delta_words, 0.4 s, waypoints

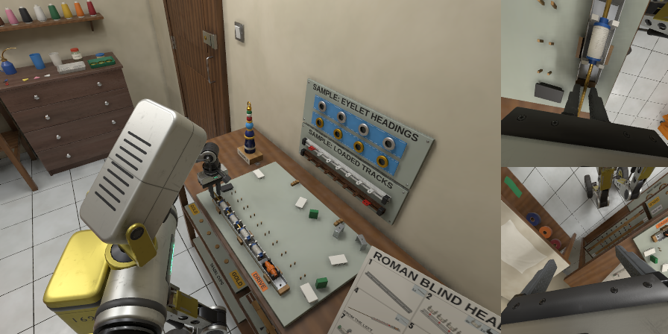R 3 547 68, 0 100 0, -11 0 99, 110. L -157 806 806, 0 100 0, -85 0 -53, 18. Base. Camera 862, -1 64 77, 100 1 0

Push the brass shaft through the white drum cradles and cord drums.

R right 0 L left 2 away 4 tipaway 0 B500500500
